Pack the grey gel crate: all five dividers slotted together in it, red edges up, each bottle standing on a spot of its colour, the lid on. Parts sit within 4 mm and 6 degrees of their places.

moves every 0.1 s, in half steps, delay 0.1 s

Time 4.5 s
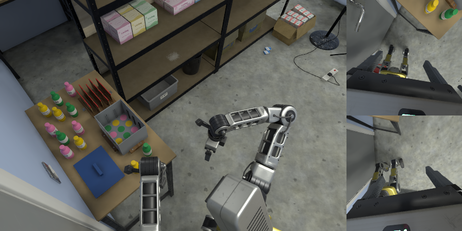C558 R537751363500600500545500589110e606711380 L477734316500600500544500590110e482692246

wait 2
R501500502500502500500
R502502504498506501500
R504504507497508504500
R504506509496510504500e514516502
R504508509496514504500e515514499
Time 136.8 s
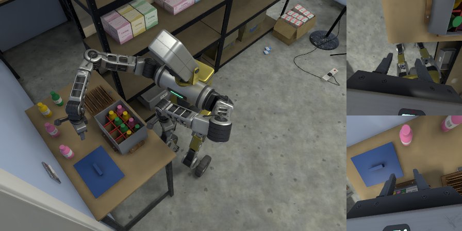C558 R368781396484598488441500581047e393724471 L484779401500600500458500591060e537700359

R410512462500492500500
R416514466501494502500
R436518474499494503500
R457518481
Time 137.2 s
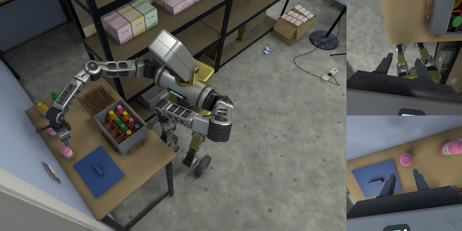C558 R349784389484598487436500577047e395730456 L484779401500600500458500591060e537700359

R479512488
hold
hold
hold
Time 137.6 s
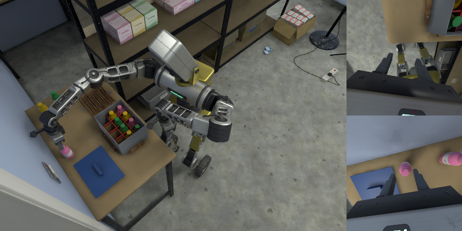C558 R345786387484598486436500576047e396732453 L484779401500600500458500591060e537700359

hold
R500500500
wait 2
R498518501502500499500
R498538501
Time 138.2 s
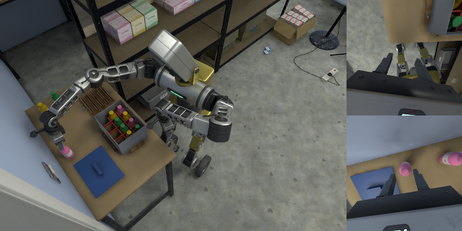C558 R345789387484598487436500577047e396733452 L484779401500600500458500591060e537700359

R500542500
R500534500
R500522500
R500512500
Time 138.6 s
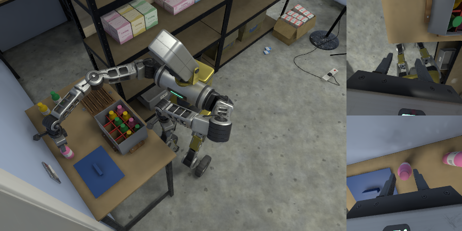C558 R345795387484598487436500577047e395736452 L484779401500600500458500591060e537700359

hold
hold
R500500500500500500473
hold
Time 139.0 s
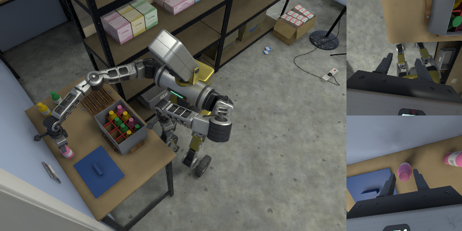C558 R345796387484598487436500577026e395736452 L484779401500600500458500591060e537700359

hold
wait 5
R500498500
R503482501
R510460502500498500500e502470508
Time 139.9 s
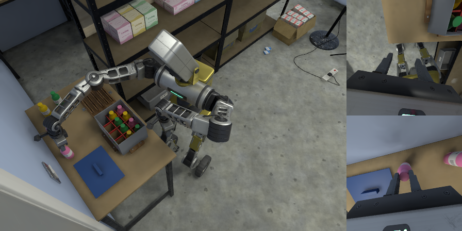C558 R345794387484598487436500576025e395736453 L484779401500600500458500591060e537700359

R536444505
R562436507500496500500
R580438512500492500500
R590444511500492500500
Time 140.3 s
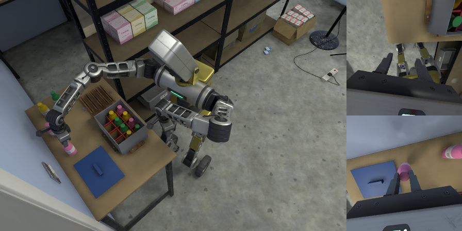C558 R357782388484598487433499574025e394725462 L484779401500600500458500591060e537700359

R595448511500492500500
R595448511499490498500
R595448511499488498500
R595448511502488499500
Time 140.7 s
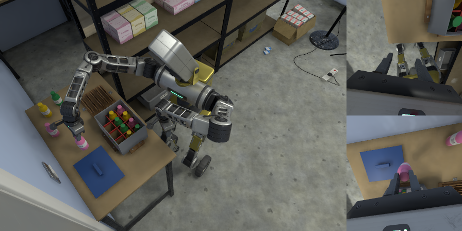C558 R380769391485598485427500568025e395718471 L484779401500600500458500591060e537700359

R595448511502490499500
R595448511499490498500e513466513
R597454510499490498500e516466510
R599462511500490500500
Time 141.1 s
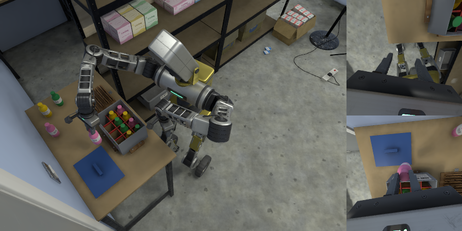C558 R401759394487598484422500562025e398712474 L484779401500600500458500591060e537700359

R602476512500490500500
R597486512500490500500
R579494510500492500500
R556498505
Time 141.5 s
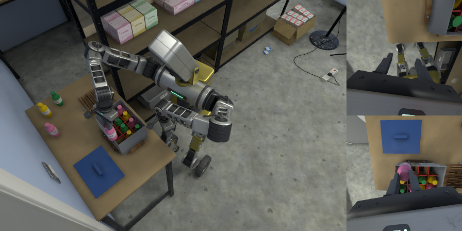C558 R418756396487598483418499558025e400707473 L484779401500600500458500591060e538700359

R528500502501498497500
R509500500
hold
R500498500
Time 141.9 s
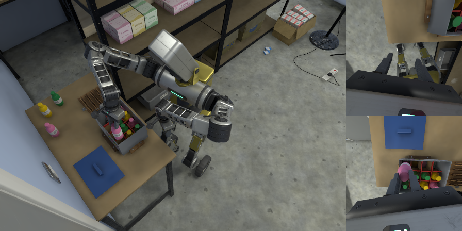C558 R422756397488598483418500557025e401707472 L484779401500600500458500591060e538700359

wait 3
R498520501e498502501
R498544501e496508500
R498564501e489518496
R500574500e487524493
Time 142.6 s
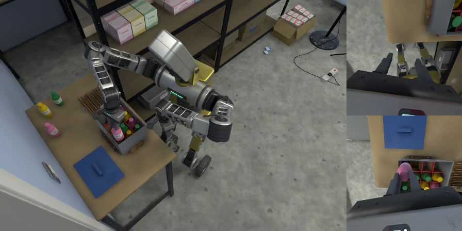C558 R422765397488598483418500557025e399709472 L484779401500600500458500591060e538700359

R500574500e488524490
R500570500e490522489
R500568500
R501566502
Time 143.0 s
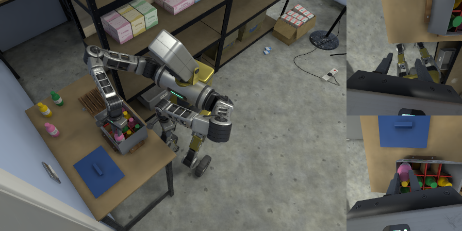C558 R422781396488598483418500557025e397714469 L484779401500600500458500591060e538700359

R501562502
R501554502
R500538500
R500524500
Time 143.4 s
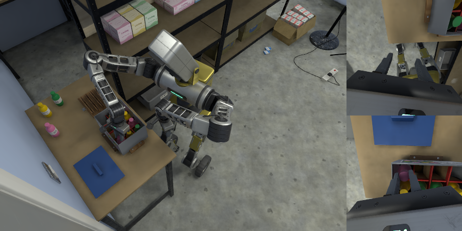C558 R422793397488598483418500557025e395719467 L484779401500600500458500591060e538700359

R500512500
hold
hold
R500498500500502500510
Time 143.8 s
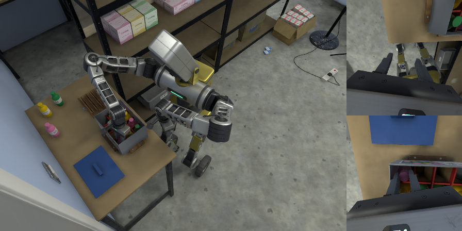C558 R422794397488598483418500557025e395719466 L484779401500600500458500591060e538700359

R500498500500502500505
R500498500
R500496500
R498478501
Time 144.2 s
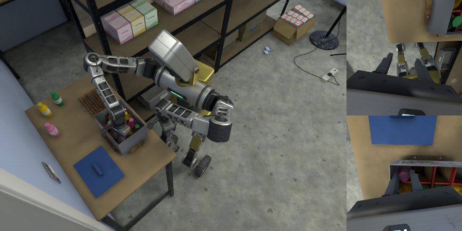C558 R422794397488598483418500558030e395719466 L484779401500600500458500591060e538700359

R496456502e505478515
R488432508500502500500e508472525
R477422516501506502500e504476540
R451442536499514503500e497494557
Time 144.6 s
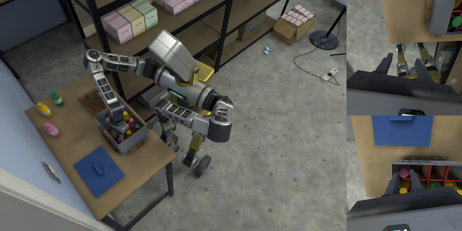C558 R419781398487598483419499559030e396714472 L484779401500600500458500591060e538700359

R427470552499522503500e490512574
R416490560499526503500e491522576
R412498562500530504503
R414500561500532504500
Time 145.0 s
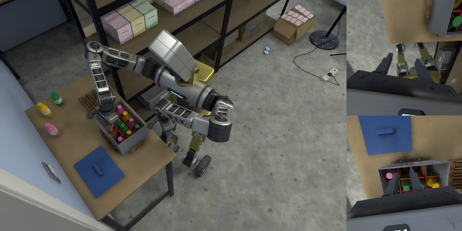C558 R402776411482597485432499573031e394719489 L484779401500600500458500591060e538700359

R414500561500534504505
R416500560500536504500
R419502558501536506500
R421504557501536506500
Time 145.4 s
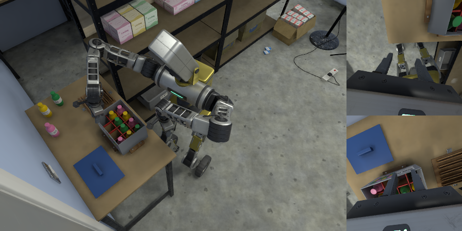C558 R383777424476597491454497589036e394727501 L484779401500600500458500591060e538700359

R423506556500536504505
R425506555498536505500
R425506555501536506503
R425506555500534504500
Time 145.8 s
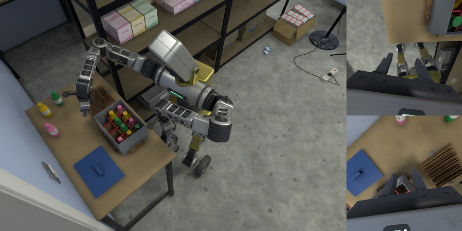C558 R366778436471596498480496598044e395733508 L484779401500600500458500591060e538700359

R426506553500534504500
R427506554498536505500
R425506555499536507504
R423508556501534506500
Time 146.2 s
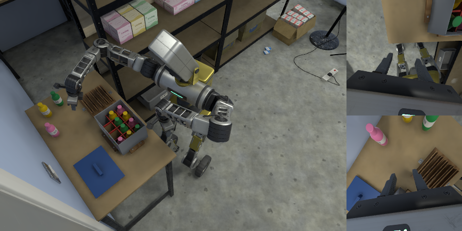C558 R350779449468595505507497600048e396736511 L484779401500600500458500591060e538700359

R421506557500534504500
R420506560500536504500
R418506561498534505500
R417506562498532505500
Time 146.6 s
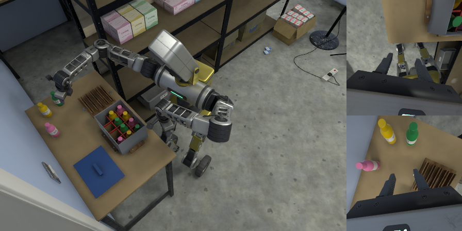C558 R334781460468594513530498595048e395737510 L484779401500600500458500591060e538700359

R417506562500530504500
R418510559500528504500
R424514553500524504500
R441518543500518504500
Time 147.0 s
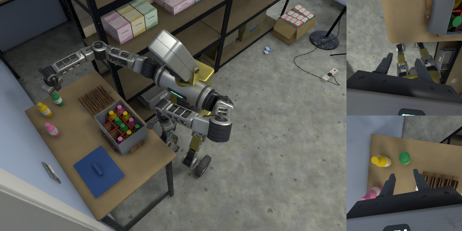C558 R314783475469593520553499585048e393735502 L484779401500600500458500591060e538700359

R460518527500510504500
R479510512501504502500
hold
R499500498
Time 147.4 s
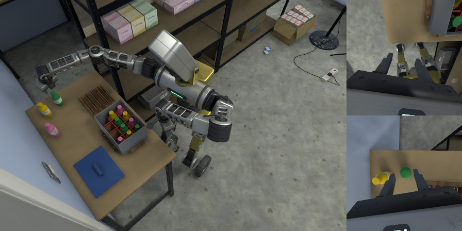C558 R309786479469593522557500582048e391736497 L484779401500600500458500591060e538700359

hold
hold
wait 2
R500520500
R499540498
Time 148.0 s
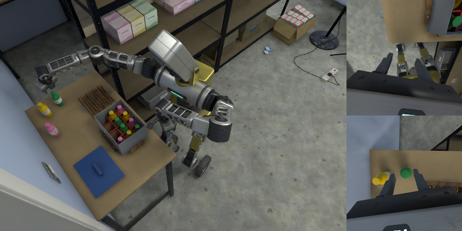C558 R309786479469593522557500582048e391736497 L484779401500600500458500591060e538700359

R500544500
R500534500
R500522500
R500512500
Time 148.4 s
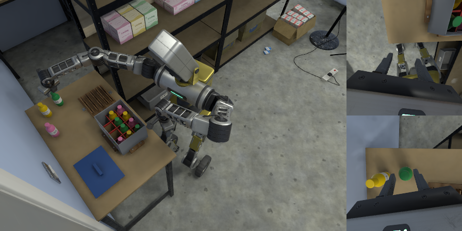C558 R309795479469593522557500582048e391739497 L484779401500600500458500591060e538700359

hold
hold
R500500500500500500472
hold
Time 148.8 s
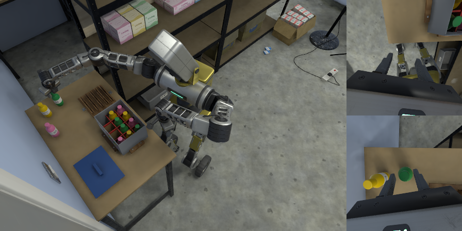C558 R309796479469593522557500582047e391739497 L484779401500600500458500591060e538700359

hold
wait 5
R500498500
R503482496
R507464492500498500500
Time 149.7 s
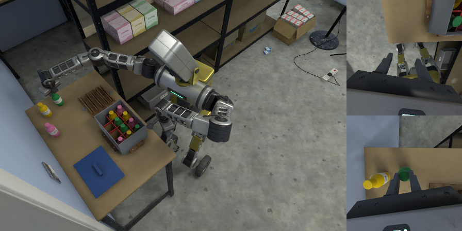C558 R309794478469593522557500582025e391738497 L484779401500600500458500591060e538700359

R524450472500494500500
R542446454500490500500
R557450440500486500500
R565458434499482498500
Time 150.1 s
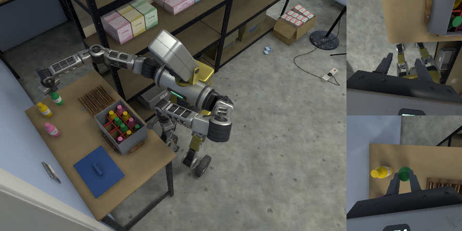C558 R315785471468593520552500585025e393736502 L484779401500600500458500591060e538700359

R570462434499480498500
R572462438500478500500e505492515
R574462438500476500500e507490514
R578462441499474498500e504492509
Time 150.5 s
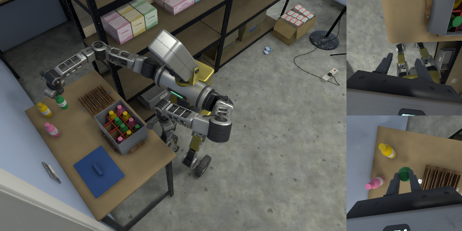C558 R331776457465592514538500593025e394734506 L484779401500600500458500591060e537700359

R582464444499474498500e504494507
R582462446500474500500e504488503
R582462450500474500500
R586462453499474498500
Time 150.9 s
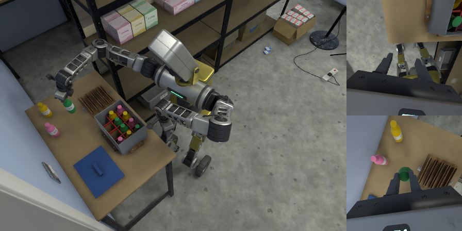C558 R351767444462592506517500599025e395732507 L484779401500600500458500591060e537700359

R589462458501474497500
R590462460502474499500
R591466464500476500500
R595472466499478498500
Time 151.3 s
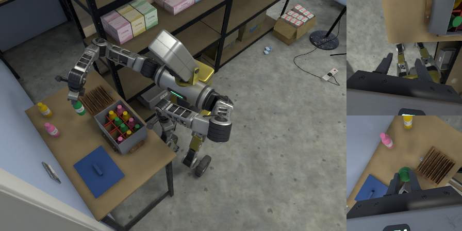C558 R370759435462592499498500600025e395729505 L484779401500600500458500591060e538700359

R595480471499478498500e503474487
R592490474500480500500e504470485
R575496480501486497500
R554498487501492497500
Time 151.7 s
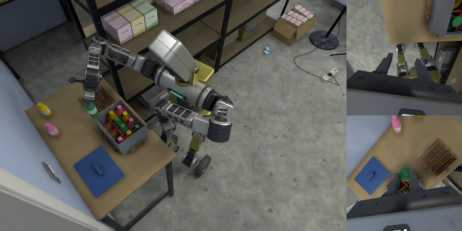C558 R389756430462592494484500599025e396723502 L484779401500600500458500591060e537700359

R528500493
hold
hold
R500500500
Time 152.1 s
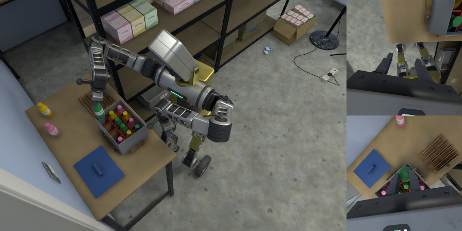C558 R393756430463593494483500598025e396722501 L484779401500600500458500591060e537700359

hold
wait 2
R501520502
R501544502498498501500
R501564502
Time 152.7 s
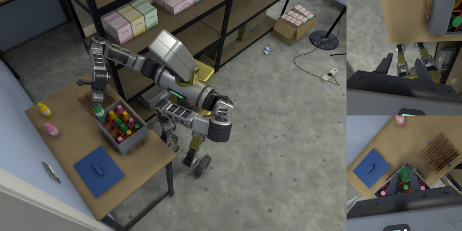C558 R393761430463593493482500598025e395725502 L484779401500600500458500591060e537700359

R501574502
R500574500
R502570499
R502568499
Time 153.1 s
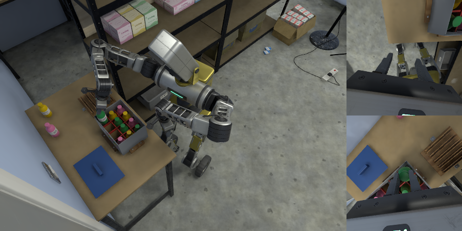C558 R393777430463592493482500598025e394731503 L484779401500600500458500591060e537700359

R500568500e498512501
R500562500
R500554500
R501540502
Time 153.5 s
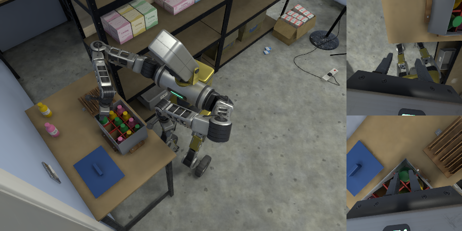C558 R393792430463593493482500598025e393734503 L484779401500600500458500591060e538700359

R501524502
R500510500
R502502499
hold
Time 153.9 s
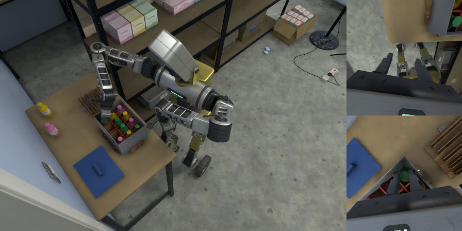C558 R393794430463593493482500598025e393735502 L484779401500600500458500591060e538700359

hold
R500498500500500500510
R500498500500500500505
hold
R498496501
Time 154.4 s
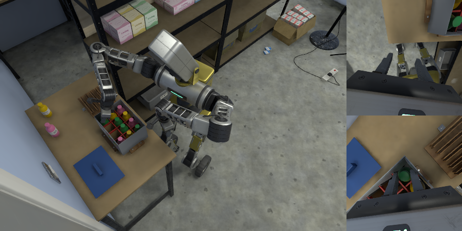C558 R393794430463593493482500598030e393735502 L484779401500600500458500591060e538700359

R498478501
R497454499
R484432499
R465424497500498500500
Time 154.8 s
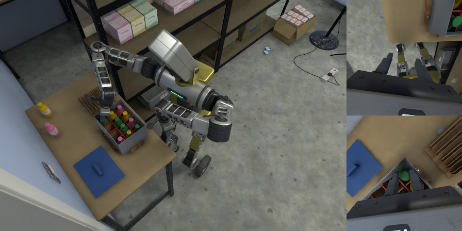C558 R391785430463592493482500598030e394733504 L484779401500600500458500591060e537700359

R434450493500496500500
R408482490502492499506
R396502489502490499500
R394510490500490500506e499498498
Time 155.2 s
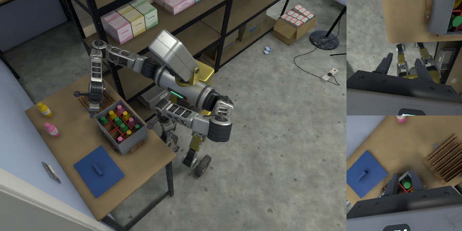C558 R374778428464593491477500597036e394734504 L484779401500600500458500591060e537700359

R394512490499488503500
R394510488499488503505
R394512488500488500500
R394512488500488500500
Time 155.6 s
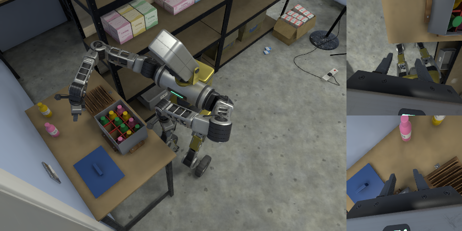C558 R350781426465593488468500595047e393733500 L484779401500600500458500591060e537700359

R395510487499488503500
R395510487499488503500
R396512489501490502500
R403514488501492502500
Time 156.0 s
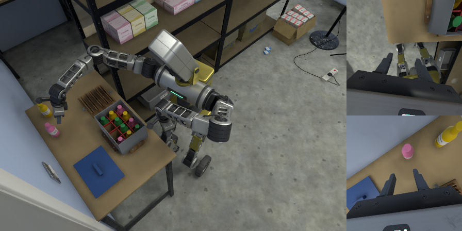C558 R330783424466593485461500592047e390732488 L484779401500600500458500591060e537700359

R423516489499494503500
R447516493499496503500
R471510496
hold
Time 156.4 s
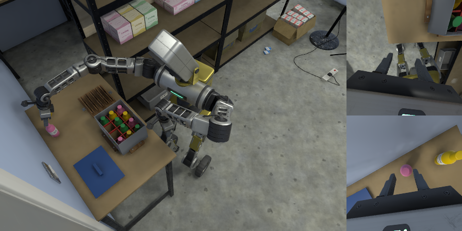C558 R315786422466593484457500591047e390735476 L484779401500600500458500591060e537700359

hold
hold
hold
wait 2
R500520500502500499500
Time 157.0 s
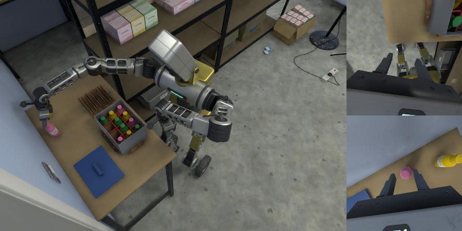C558 R315786422466593484458500591047e390735476 L484779401500600500458500591060e537700359

R500538500
R500542500
R499536503
R501524502
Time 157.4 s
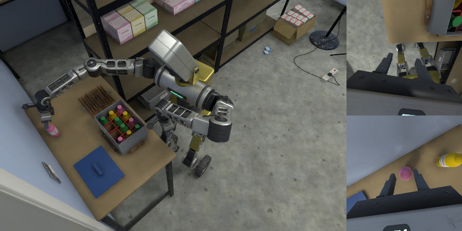C558 R315793422466593485458499591047e389738476 L484779401500600500458500591060e537700359

R500510500
R499504498
hold
hold
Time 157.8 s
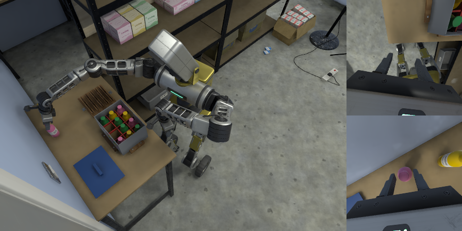C558 R315796422466593485458499591047e389739476 L484779401500600500458500591060e537700359

R500500500500500500474
hold
hold
hold
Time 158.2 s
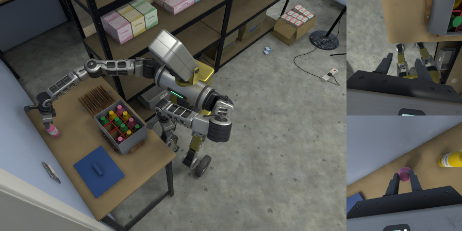C558 R315796422466593485458499591025e389739476 L484779401500600500458500591060e537700359

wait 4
R501498502
R504482500
R511462499
R535446498e503466532
